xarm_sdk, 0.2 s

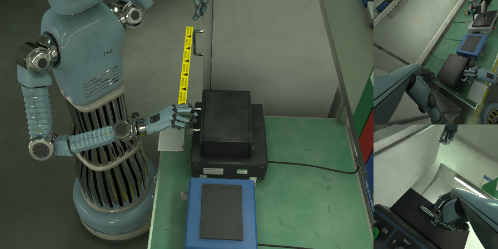R 425 156 961, 44 63 -64, 37 53 76, 2, tips 16 84 125, 25 105 127, 7 101 127, -9 63 68, -21 61 60. L 270 258 1332, -40 -15 -91, -85 -31 42, 108, tips 16 -23 126, 25 -155 127, 6 -155 127, -11 -156 122, -28 -156 103. Camera 1214 -524 2115, -51 43 -75, 66 75 -2
right.set_servo_cartesian([425.2, 156.1, 961.2, 130.1, 0.1, 145.3])
right.set_gripper_position(17)
right.move_thumb(16.3, 83.9, 124.6)
right.move_index(25.3, 104.5, 127.0)
right.move_middle(7.2, 100.6, 126.8)
right.move_ring(-9.2, 63.0, 68.2)
right.move_little(-20.5, 60.6, 59.7)
left.set_servo_cartesian([269.8, 258.3, 1331.6, 155.0, -0.1, -70.1])
left.set_gripper_position(850)
left.move_thumb(16.1, -22.9, 126.3)
left.move_index(24.9, -155.2, 127.3)
left.move_middle(6.5, -155.2, 127.3)
left.move_ring(-11.4, -155.9, 122.4)
left.move_little(-28.0, -155.7, 103.1)

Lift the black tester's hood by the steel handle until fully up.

right.set_servo_cartesian([424.2, 155.4, 962.8, 130.1, 0.1, 145.3])
right.set_gripper_position(0)
right.move_thumb(18.0, 95.9, 119.4)
right.move_index(23.9, 94.9, 125.1)
right.move_middle(6.7, 92.7, 124.4)
right.move_ring(-9.7, 63.0, 64.1)
right.move_little(-19.6, 60.5, 57.0)
left.set_servo_cartesian([269.3, 257.8, 1331.8, 155.1, -0.1, -70.1])
left.move_middle(6.5, -155.1, 127.3)
left.move_ring(-11.4, -155.8, 122.5)
